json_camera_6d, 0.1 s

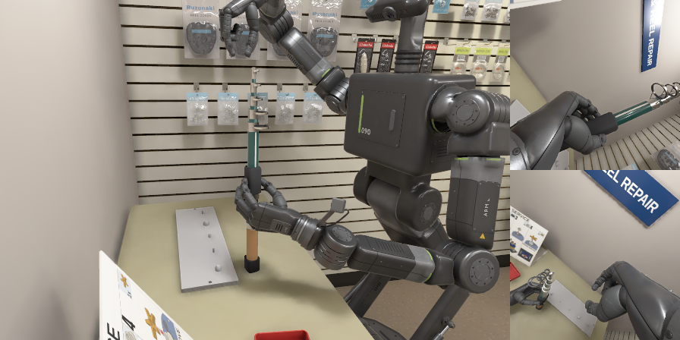R -34 -273 730, 2 97 24, -91 12 -41, 11, tips 15 28 124, 15 66 126, 6 43 74, -10 40 66, -21 39 59. L -5 32 723, -40 -64 65, 89 -12 44, 28, tips 15 -22 125, 22 -65 126, 4 -65 126, -13 -64 122, -28 -60 109. Base. Camera 1285, 2 -95 -31
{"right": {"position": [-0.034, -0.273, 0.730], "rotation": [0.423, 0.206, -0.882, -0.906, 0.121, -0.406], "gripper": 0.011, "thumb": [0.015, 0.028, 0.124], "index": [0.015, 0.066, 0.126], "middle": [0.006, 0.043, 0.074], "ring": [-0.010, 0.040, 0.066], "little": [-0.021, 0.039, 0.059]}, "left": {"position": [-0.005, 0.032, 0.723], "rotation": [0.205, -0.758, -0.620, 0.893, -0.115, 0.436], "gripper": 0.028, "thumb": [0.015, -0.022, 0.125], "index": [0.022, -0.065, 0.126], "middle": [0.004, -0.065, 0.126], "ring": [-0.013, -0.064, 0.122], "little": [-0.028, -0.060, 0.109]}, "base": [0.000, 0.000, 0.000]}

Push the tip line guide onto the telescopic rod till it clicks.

{"right": {"position": [-0.065, -0.286, 0.774], "rotation": [0.423, 0.209, -0.882, -0.906, 0.123, -0.406], "gripper": 0.011, "thumb": [0.015, 0.028, 0.124], "index": [0.015, 0.065, 0.126], "middle": [0.006, 0.043, 0.074], "ring": [-0.010, 0.040, 0.065], "little": [-0.022, 0.039, 0.060]}, "left": {"position": [-0.003, 0.015, 0.718], "rotation": [0.193, -0.774, -0.603, 0.900, -0.105, 0.422], "gripper": 0.013, "thumb": [0.015, -0.044, 0.119], "index": [0.020, -0.051, 0.122], "middle": [0.004, -0.060, 0.124], "ring": [-0.012, -0.063, 0.121], "little": [-0.028, -0.058, 0.109]}, "base": [0.000, 0.000, 0.000]}
